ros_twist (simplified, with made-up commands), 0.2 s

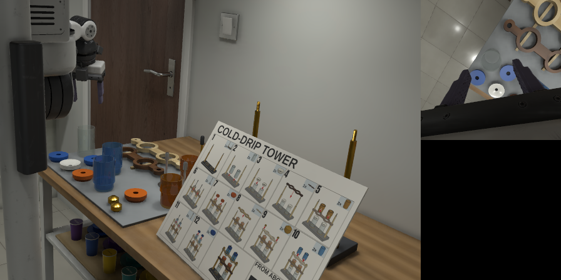R 710 446 200, 19 12 -97, 57 -82 1, 71. Base. Camera -218 -710 548, 77 56 -30, 60 -79 8

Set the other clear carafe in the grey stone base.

twist: {linear: {x: 0.003, y: 0.029, z: -0.129}, angular: {x: 0.03, y: -0.02, z: 0.02}}
gripper: {position: 0.071}
cmd_vel: {linear: {x: 0.000, y: 0.000}, angular: {z: 0.00}}
